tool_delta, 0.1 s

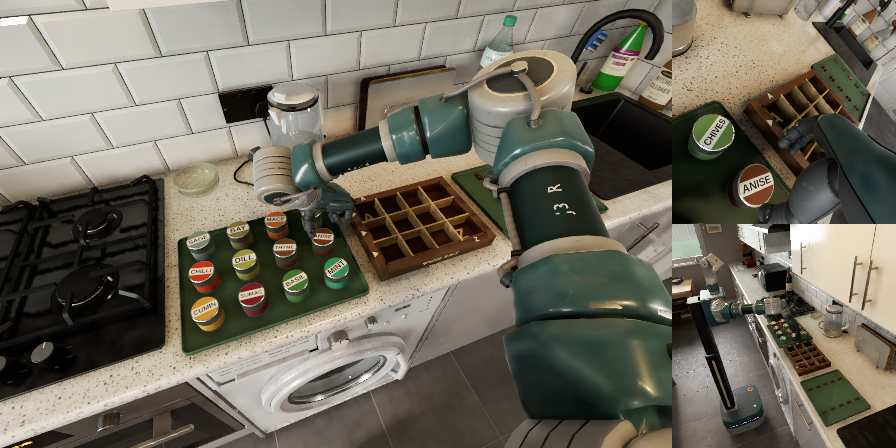R -19 499 439, 0 100 0, 77 0 64, 66, tips 15 6 125, 24 87 126, 6 87 125, -10 40 66, -21 40 59. Base. Head -20 49. Camera 1507, 0 75 66, 100 0 0

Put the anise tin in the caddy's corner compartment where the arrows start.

R500499503500500500499t500500500i500500500m500500500r500500500l500500499
